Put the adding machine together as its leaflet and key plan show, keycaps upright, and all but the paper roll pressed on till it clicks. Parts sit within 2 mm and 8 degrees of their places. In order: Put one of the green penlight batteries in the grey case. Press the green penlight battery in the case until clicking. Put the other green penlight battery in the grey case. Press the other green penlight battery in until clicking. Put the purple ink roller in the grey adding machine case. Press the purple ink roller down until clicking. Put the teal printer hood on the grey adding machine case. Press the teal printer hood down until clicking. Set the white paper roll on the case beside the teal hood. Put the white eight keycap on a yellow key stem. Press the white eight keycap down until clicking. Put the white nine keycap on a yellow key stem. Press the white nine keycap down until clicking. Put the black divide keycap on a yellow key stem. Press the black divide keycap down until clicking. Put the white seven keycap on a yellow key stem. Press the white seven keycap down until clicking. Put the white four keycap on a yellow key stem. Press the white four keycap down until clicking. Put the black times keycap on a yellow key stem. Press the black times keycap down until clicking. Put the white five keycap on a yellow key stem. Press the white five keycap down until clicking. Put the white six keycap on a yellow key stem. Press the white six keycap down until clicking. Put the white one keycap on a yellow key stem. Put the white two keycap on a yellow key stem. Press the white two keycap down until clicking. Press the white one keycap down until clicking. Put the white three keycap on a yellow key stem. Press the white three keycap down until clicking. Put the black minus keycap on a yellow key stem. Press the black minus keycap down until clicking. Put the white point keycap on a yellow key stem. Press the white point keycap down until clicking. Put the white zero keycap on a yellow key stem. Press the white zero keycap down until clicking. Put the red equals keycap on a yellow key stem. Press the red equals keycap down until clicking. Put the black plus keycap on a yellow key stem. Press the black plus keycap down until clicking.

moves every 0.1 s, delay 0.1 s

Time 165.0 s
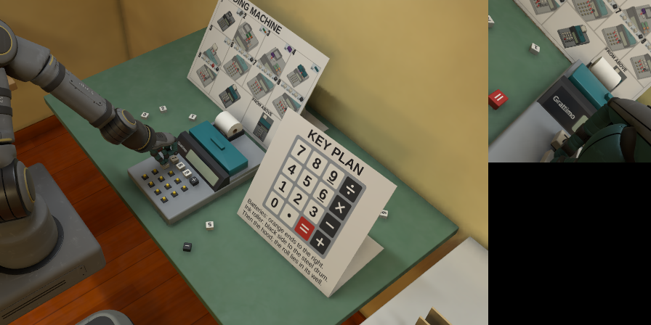C549 R453761485500600500580501560000t513532604i514543605m505537560e387653455

R483485535501485500500i499516500e502488490
R476494549500478500500t500494500i500508499
R472504557500473500500
R471509556500472500500
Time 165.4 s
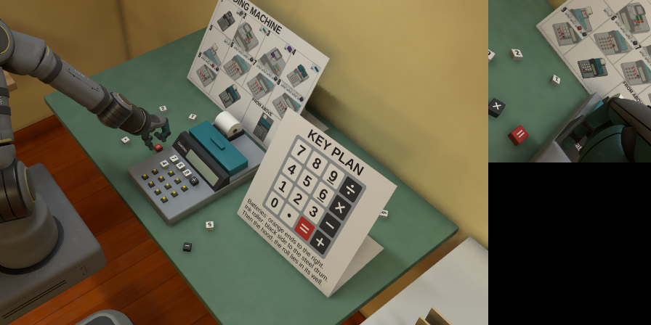C549 R446757498500600499566500575015t513520605i513559606m506537563e387650452

R476511546501477500500
R483509532501484501500e504513511
R491506519501491501500e501509508
hold
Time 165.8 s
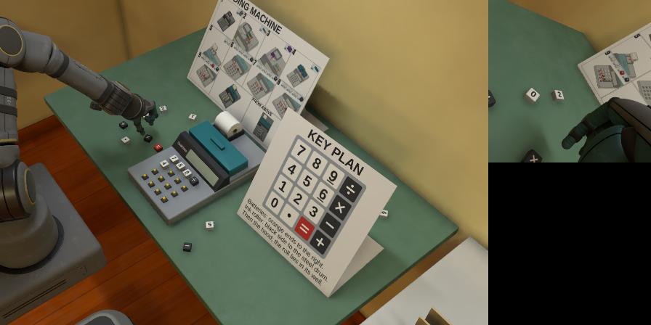C549 R438760514500600500545500589016t513520604i513559605m506537563e390654456

R499501502
hold
hold
hold
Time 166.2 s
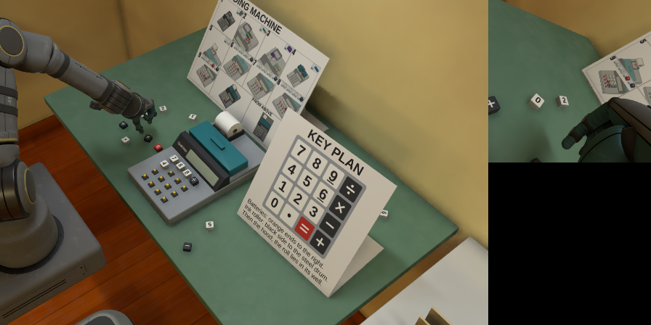C549 R437761515500600500543500590016t513520604i513559605m506537563e390655457

R502511499500499500500
R502521499
R502526500
R501521500
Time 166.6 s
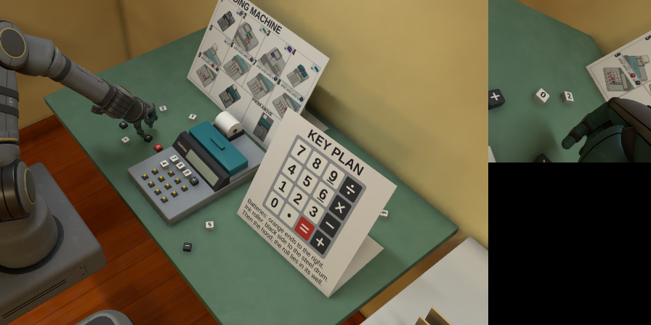C549 R438766515500600500542500591016t513520604i513559605m506537563e389658459

R501515499
R501509499t500503500i500498500
R501505500t500505500i500495500
Rt500505500
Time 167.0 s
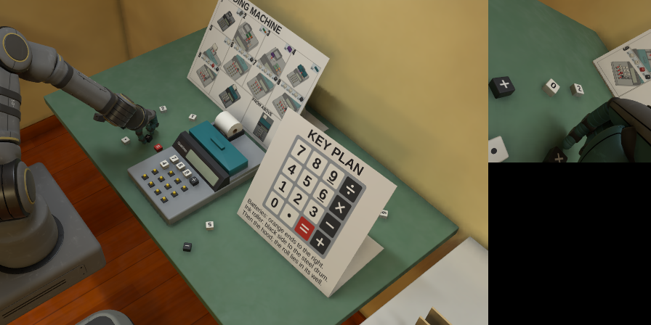C549 R438771515500600500542500591014t513521604i513558605m506537563e388663462

Rt500505500i500495500
R500500499t500504500i500495500
Rt500504500i500495500
Rt500501499i500498499
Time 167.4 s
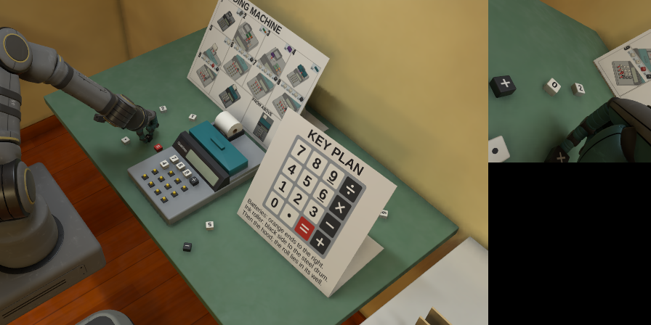C549 R438771515500600500542500591007t513525605i513554606m506537563e388664463

Rt501505498i501494498m500500499
Rt501510497i502491497m500500497
Rt501511497i502490497
R501498500m500500497
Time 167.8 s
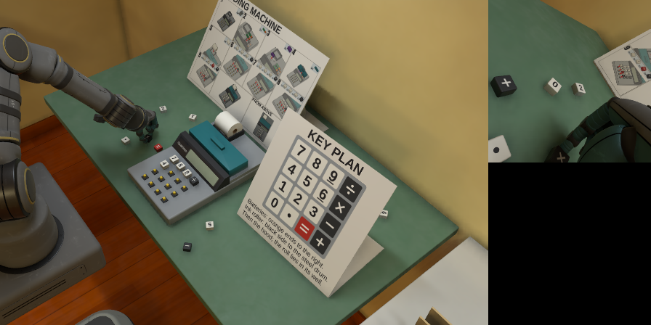C549 R438771515500600500542500591006t513526604i514552605m506537561e388664463

R501494499i501490497m500500497
R503488496
R509478488500502500500m500500497e502481489
R516469477500503500500e504473483
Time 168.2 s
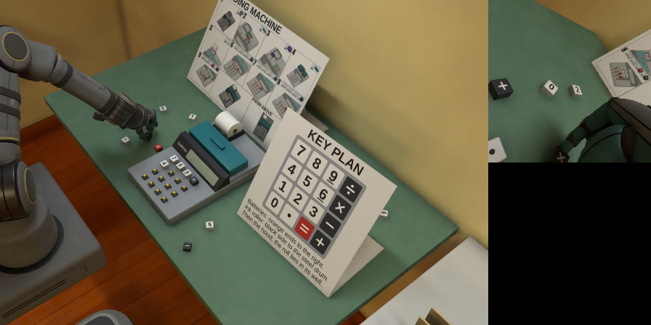C549 R438769514500600500542500591006t513526604i513552605m506537558e388662462

R524467463500506500500e507469480
R531471452500509500500m500500498e510470479
R535478444500512500500e511476482
R536484441499515500500e511482485
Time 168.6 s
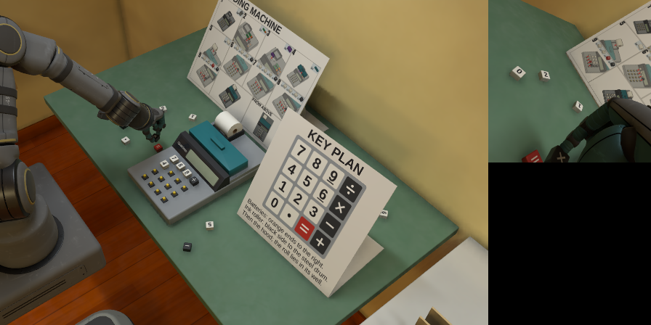C549 R447758501500600501550499587006t513526604i513552605m506537555e390652455

R536491439499519500500m500500498e510489490
R536497440499521500500e510495496
R533503444500521500500e511502502
R529508450500519500500e511508508
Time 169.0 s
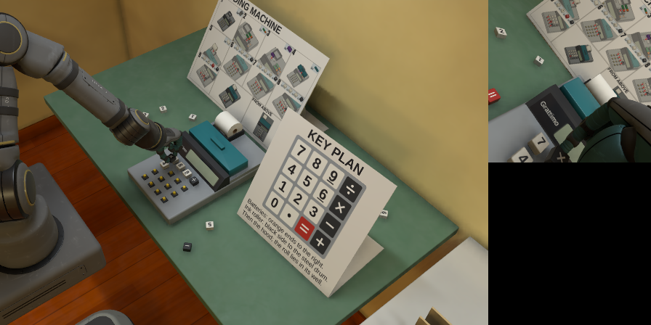C549 R460755479500600500568500573006t513526604i513552605m506537553e394647451

R521510463500513500500e510511510
R513509477
R507505488
R503502496500501500500
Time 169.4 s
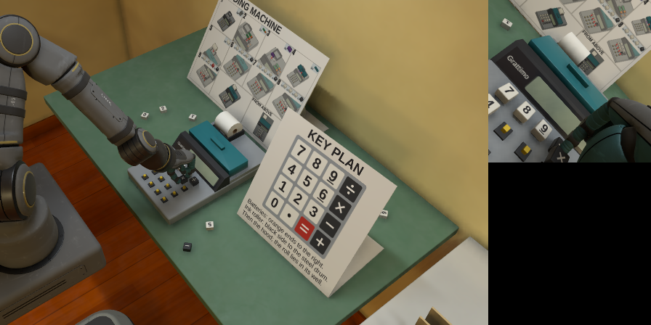C549 R466758467500600500578500562006t513526604i513552605m506537553e398651454

hold
hold
hold
hold
R500504499500501500500
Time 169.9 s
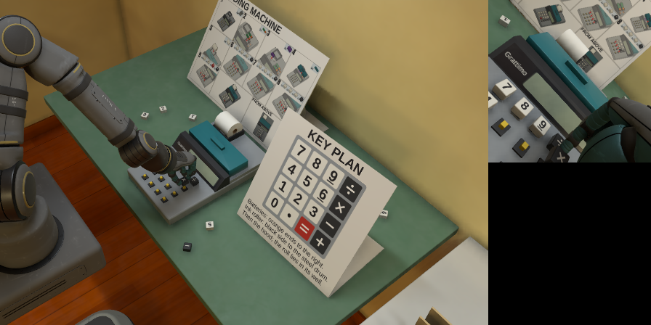C549 R467758466500600500579500562006t513526604i513552605m506537553e399651455

R500508498500502500500
R500510499500502500500
R501508500
R501506500
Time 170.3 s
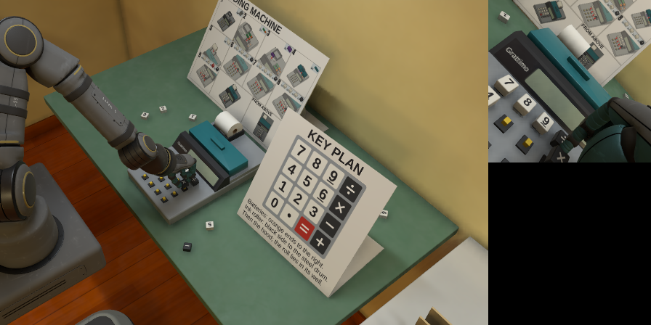C549 R467761466500600500580500560006t513526604i513552605m506537553e399653456

R501504499
hold
hold
hold
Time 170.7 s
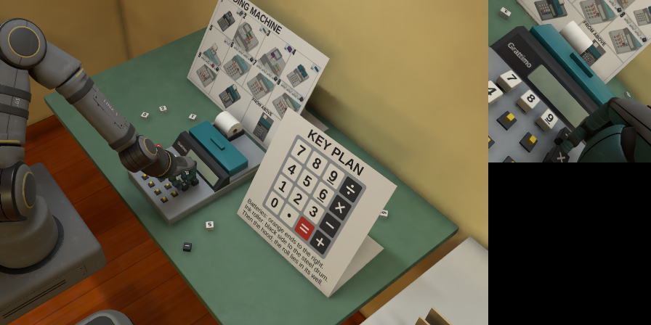C549 R467762466500600500580500560006t513526604i513552605m506537553e399655457

Rt501508498i501493498m500501500
Rt500503499i500498499m500501500
Rt500499500i500501500m500499500
Rt500498500i500501500m500499500
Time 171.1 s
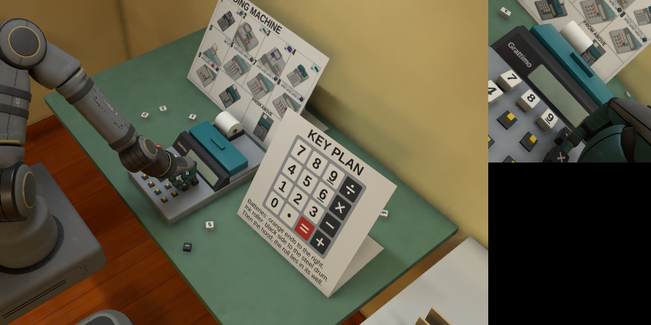C549 R467762466500600500580500560006t513526604i513553605m506538553e399655458

Rt500498500i500502500
Rt500498500i500503500
Rt500498500
Ri500503500
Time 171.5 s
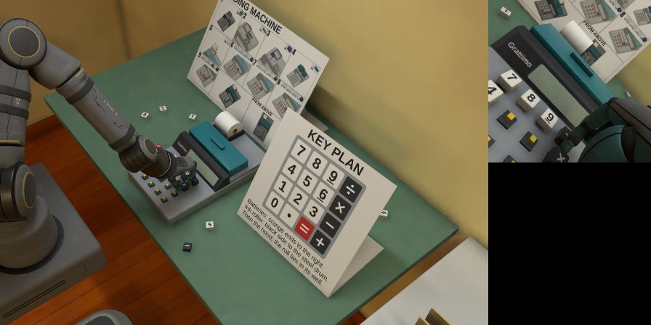C549 R467762466500600500580500560009t513523604i513553605m506537553e399655458

Ri500504501
R501499501
R501497501i500504501
R501492501i499505501
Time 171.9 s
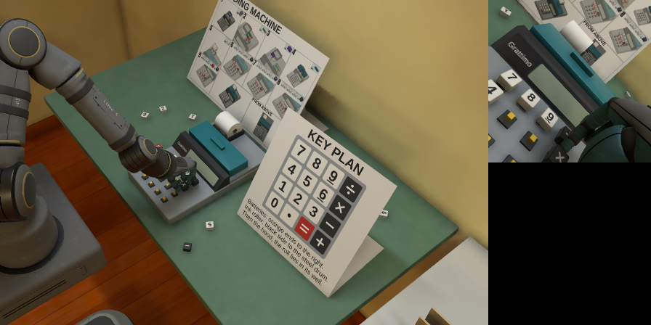C549 R467762466500600500580500560011t513522604i514554605m506537553e399655457

R501487500
R501488500
R502492500499500500500t500503500i500497500m499500509
Rt500505500i500493499
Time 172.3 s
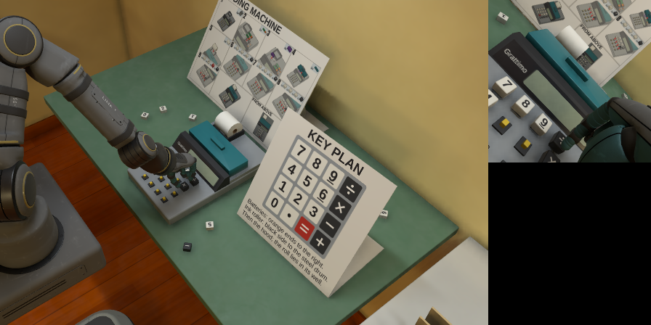C549 R467759466500600500580499560013t513522604i513558606m506537553e399651455

R502500501
R501502500t500504500i500494500
Rt500504500i500496500
R500502499i501496500
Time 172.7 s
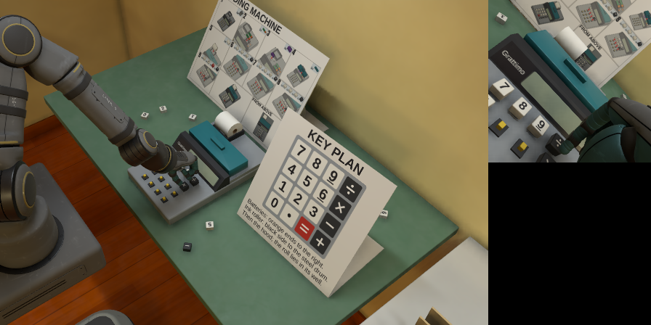C549 R467758466500600499580500560005t513527604i513552605m505537562e399651454

R501503499t500504500i501494500
R501505499t500504500
R501507500t500504500i500495500
R500510500t500504500i501495499e499512509
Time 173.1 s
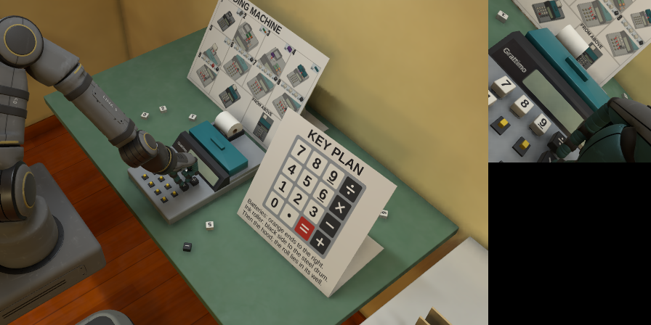C549 R467760466500600499580500560000t513531604i514547606m505537562e399652455

R500512500t500504500e499515511
R501512500t500503500i500498500
Rt500504499i500494498
Rt500505498i501491497m501500498
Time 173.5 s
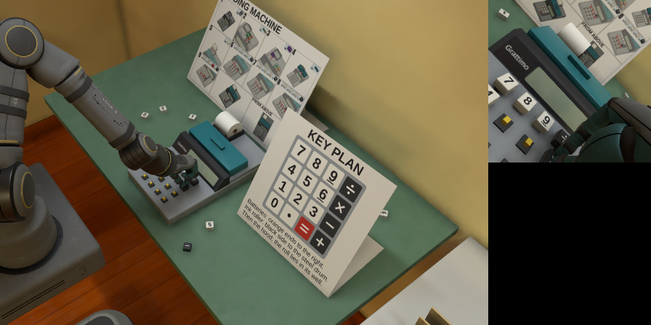C549 R467761466500600500580500560000t513534605i514545606m505537562e399654457

Rm501500497
R501511500t500507498
Rt501509498i501494498m500500497
Ri501493497m500500497
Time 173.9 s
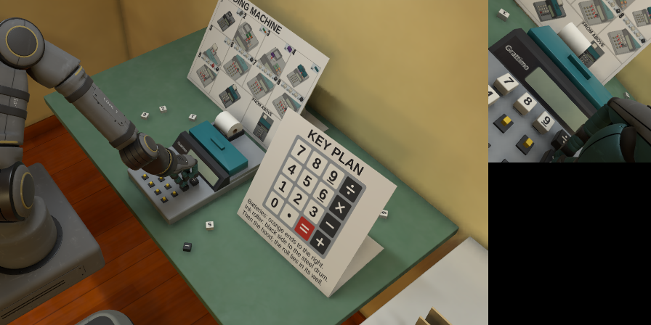C549 R467761466500600500580500560000t513533604i514541605m506537559e399654457

R501511500t501510497i501492497
R501510500t501512496i502489496m500500498
R502501499500501500500t501506498i501495498m500500501
R505492496500503500500t500494500i499508500m500500504
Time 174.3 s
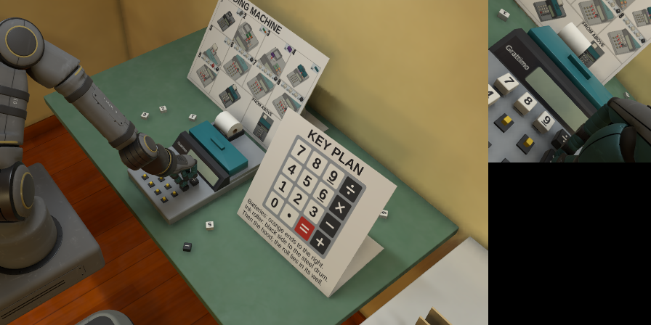C549 R467761466500600500580500560000t513535604i514542605m506537556e399654457

R515487482500511500500t500485500i499517501m500500505
R524486465500521499500t500486500i498519501m500500505e508490491
R533496451500531499500t500489500i499513500e516501499
R536506448500536500500e521510505
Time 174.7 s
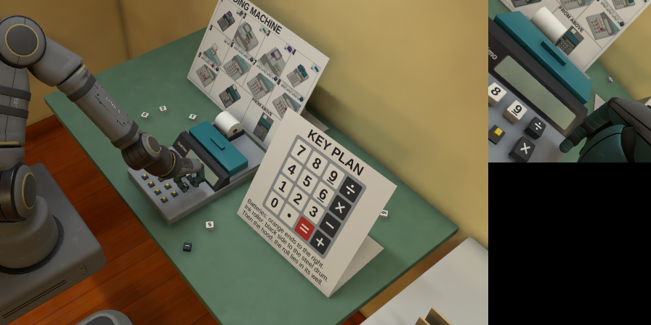C549 R473757458500600500589500546012t513522605i513557606m506537562e401650454

R531510456500530500500
R522509469500521500500i500499500
R511505484500511499500i500499500
R505503494
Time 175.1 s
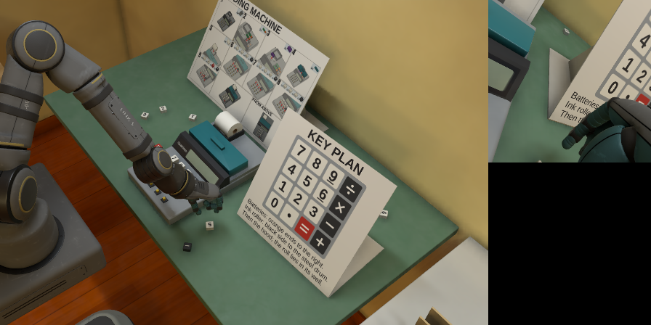C549 R483760444500600500599500513016t513519604i513559606m506537563e409654455

hold
hold
hold
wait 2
R500511500
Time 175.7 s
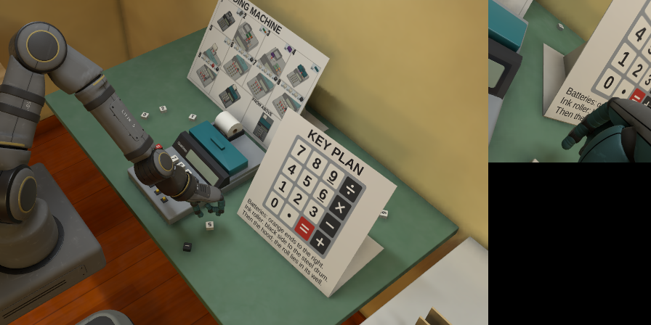C549 R483761443501600500599499511016t513519604i513559606m506537563e409655456

R499522500499500501500
R500526499
R500522499
R500515499
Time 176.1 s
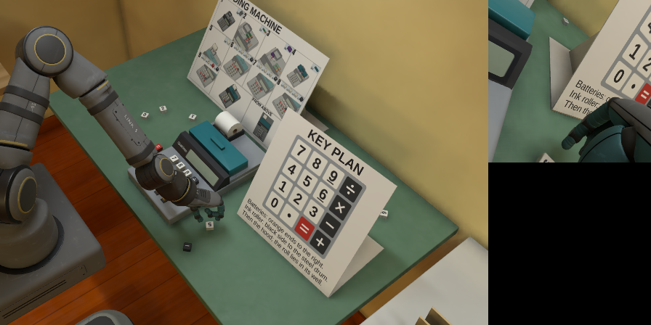C549 R483767443500600499599500511016t513519604i513559606m506537563e411660459

R500509500t500503500i500496500
R501505500t500505500i500494500
Ri500494500
Rt500504500i500493500
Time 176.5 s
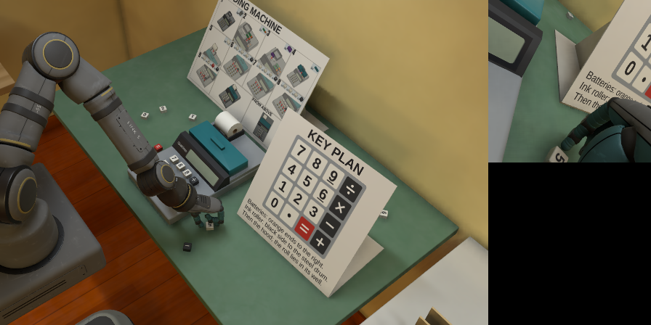C549 R483771443500600499599500511013t513521604i513556606m506537563e412665461

Rt500504500i501493500
Rt500504500
Rt500503499i501495498m500500499
R500501500t500507498i501492497m500500498
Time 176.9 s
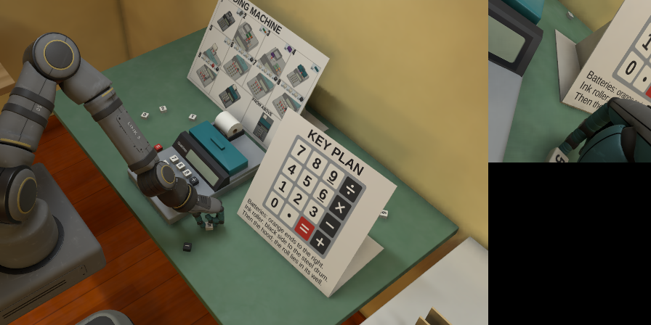C549 R483771443500600499599500511008t513524605i513551606m506537563e412665461

Rt501511496i502489495m500500497
hold
Rt501513497i501489497m500500497
Rt501512497i501489497
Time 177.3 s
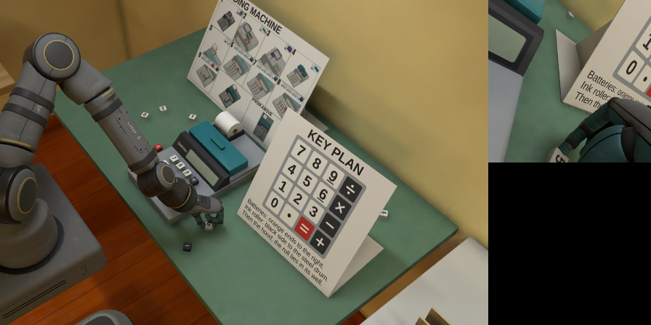C549 R483771443500600499599500511007t513524604i514550605m506537560e412665461

R500496500m500500497
R500491500500498500500
R497482505500490500500e494485494
R492473513500478500500i502488496m500500497e491478490
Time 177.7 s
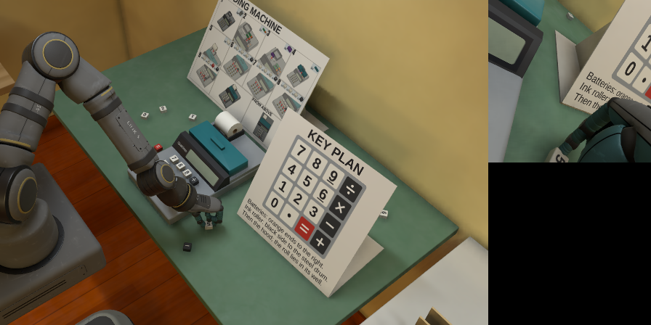C549 R483770443500600499599500511006t513525604i513550606m506537557e411664461

R487470521501466500500e492475487
R484474525501457501500e497478486
R482480526500453501500m500500498e502485488
R482485527500451501500e505491492
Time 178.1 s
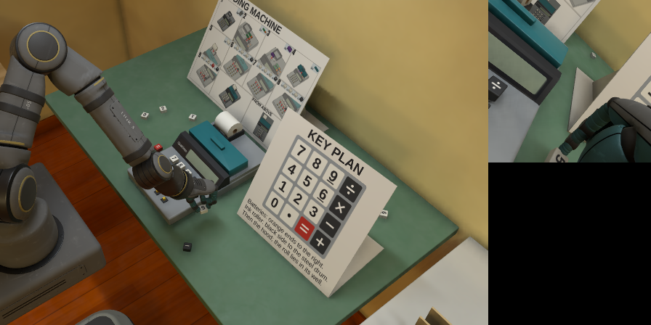C549 R479761450500600499589500546006t513525604i513550606m506537554e409656457

R482489527500451501500e508497496
R482492526501451501500e510502499
R482494525501451501500e510506501
R482496525501451501500e510509503
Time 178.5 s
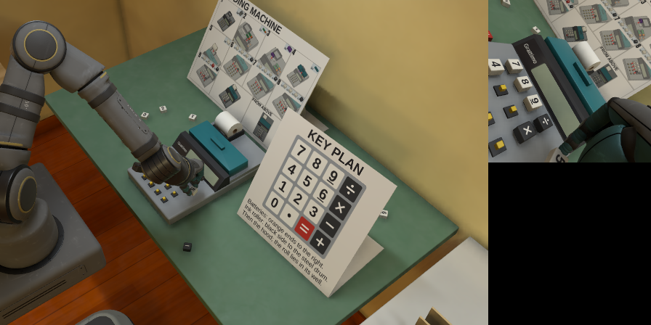C549 R472756460500600499547501588006t513525604i513550606m506537553e410654455

R481499526500450501500e510512505
R480501526500450501500e509514507
R480504525500452501500e507515508
R480506524500457501500e504516509
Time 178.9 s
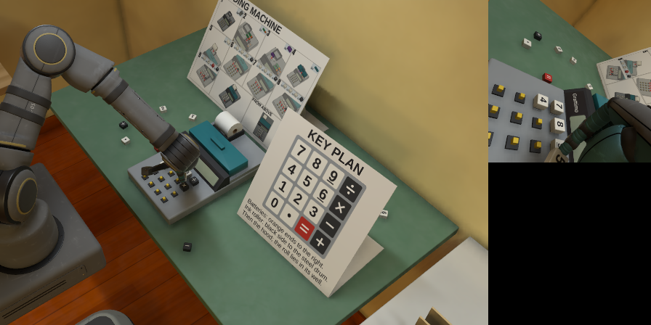C549 R465755469500600499486501599006t513525604i513550606m506537553e413658456

R483507520501465501500e502515508
R486508516501475501500
R491506510500485500500
R495503505500493500500
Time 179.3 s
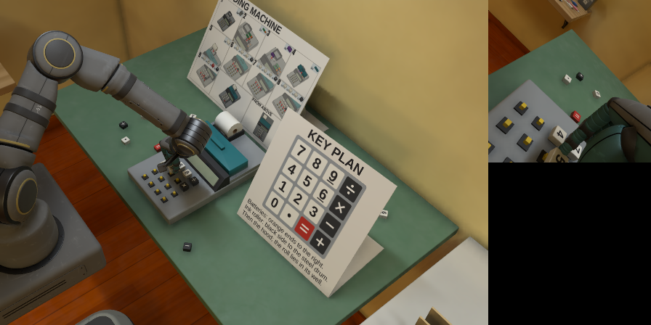C549 R459758477500600500443500582006t513525604i513550606m506537553e414663459

hold
hold
R501500499
hold
R501502500501501501500
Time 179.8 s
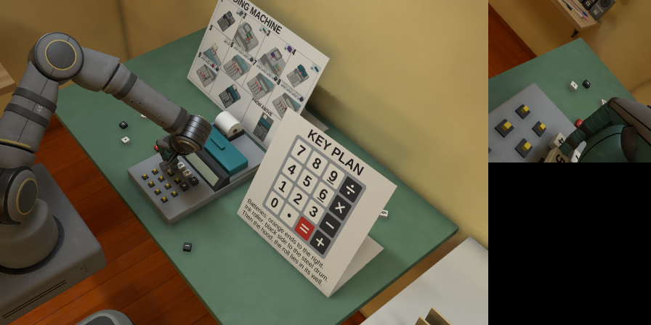C549 R457759478500600499438500579006t513525604i513550606m506537553e414664460

R501505501503502501500
R501508501503502501500
R500508500
R500506500
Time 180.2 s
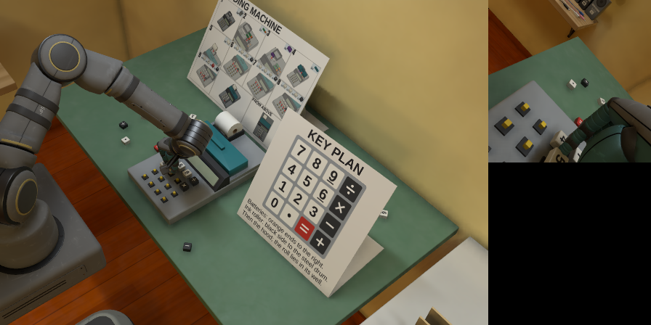C549 R457761479499600502440498580006t513525604i513550606m506537553e415665460

R500504500
R500503500t502511497m500501499
hold
hold
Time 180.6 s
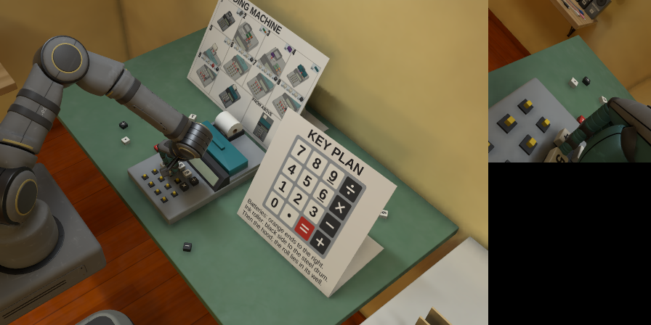C549 R457762479499600502440498580007t513525604i513550606m506538553e416666460

hold
Rt501509498i501491497
Rt500503499i500497499
Rt500499500i500501500
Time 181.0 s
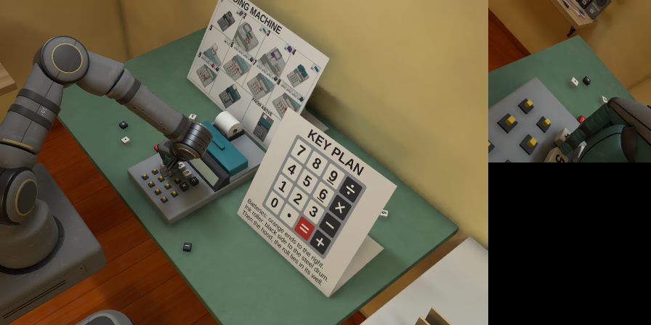C549 R457762479499600502440498580007t513524604i513550606m506538552e416666460

Rt500499500i500501500
Rt500498500i500502500
Rt500498500i500502500
Rt500496500i499505500
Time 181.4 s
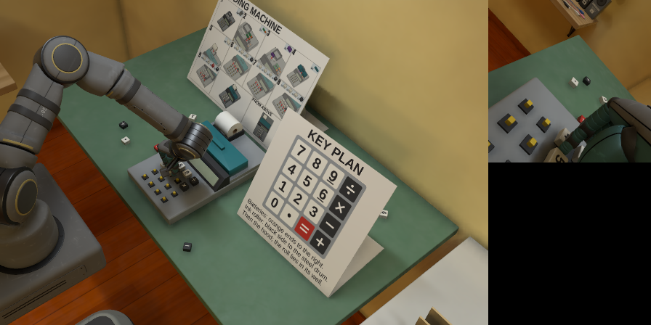C549 R457762479499600502440498580010t513522604i513552606m506538552e416666460

hold
Rt500499500i499506500
Rt500501500
R500498500t500502500i499506500
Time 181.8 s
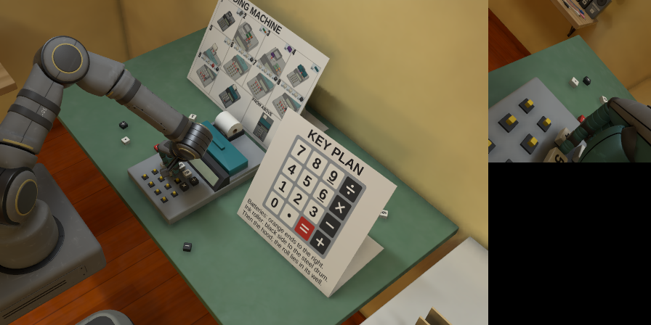C549 R457762478499600502440498580013t513519604i513553605m506538552e416666460

R500493500i499507501
R500488500499500500500
R500488500498500499500i499506501
R501491500498500499500t499503500i500498500m499499510
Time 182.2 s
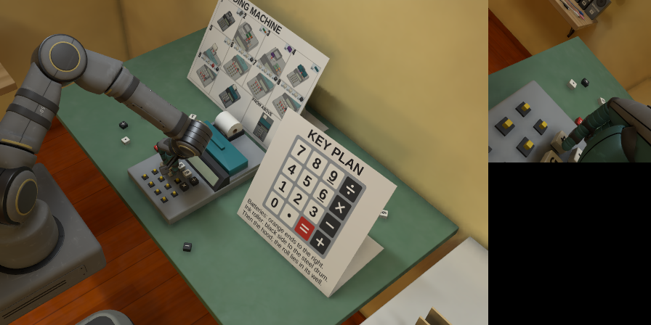C549 R457760478499600502440498580015t513521604i512559606m506538552e416665460

R501496500t499505500i501493500
R501500500t500505500i501492499
R501502500t500505500i501492500
R501503500t500504500i501493500m500500501
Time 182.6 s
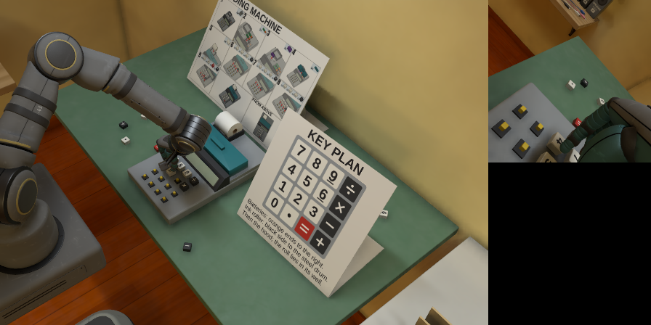C549 R457759479500600500440500580007t513525605i513553606m505537562e414664459

Rt500504500
R500502499t500504500i501493500
R500504499t500505500i501493499
R500506499t500505500
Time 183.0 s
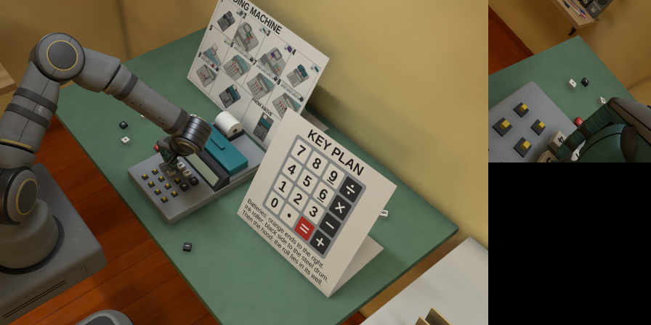C549 R457760479500600500440500580000t513530605i514547606m505537562e415664460

R501510500t500505500
R501512500t500504500i500499500
R501513500t500505498i501495498
R500512500t500509496i501490496m500500497
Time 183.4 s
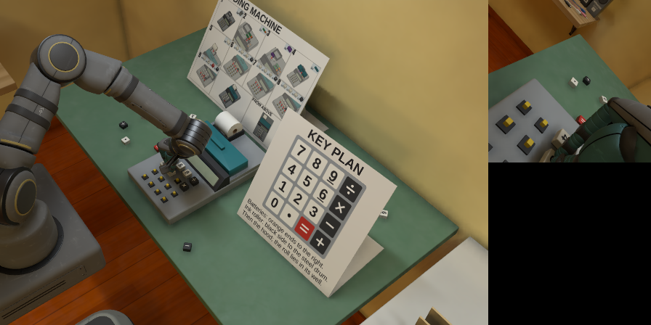C549 R457761478500600500440500580000t513534605i514544606m505537562e415665460

Rt501511496i502487495
Rt501512496
Rm500500497
R500509501
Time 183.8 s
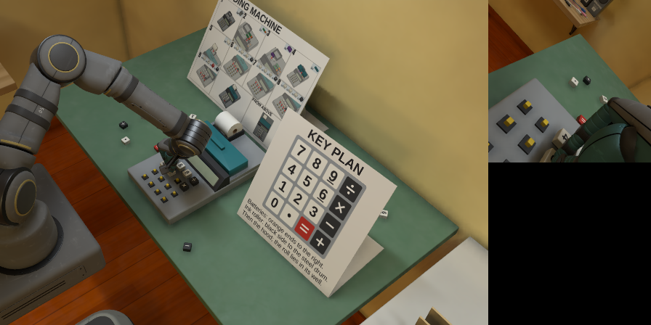C549 R457761478500600500440500580000t513534604i514542605m505537559e415665460

R500498501t501505498i501495498m500500499
R500484501t500494500i499508500m500500503
R500463501t500486500i498518501m500500505e488479493
R501445499500500500500i499516500e483471489
R501436499500499500500m500500502
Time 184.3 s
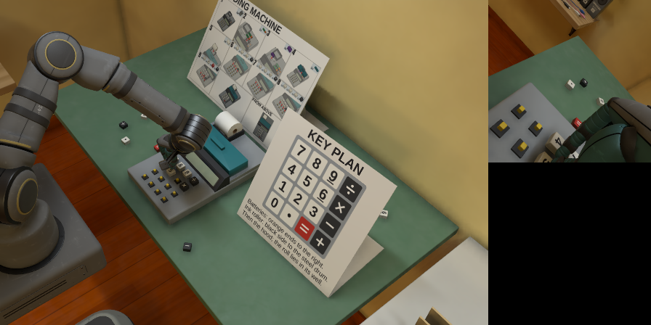C549 R457756479500600500440500580000t513530604i514547605m505537560e413662459

R502432499t500495500
R503430499500498501500
R504429498500497501500
R506430497500496501500e492479480
